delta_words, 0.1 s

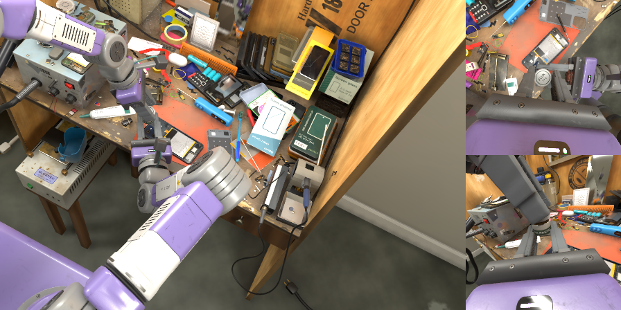R -59 948 654, -18 0 98, 98 0 18, 29. L -57 900 652, 40 91 4, 8 1 -100, 34. Camera 1039, 14 85 51, 99 -17 0

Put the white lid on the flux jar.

R right 0 tipaway 0 close 7 L down 6 tipaway 0 close 8
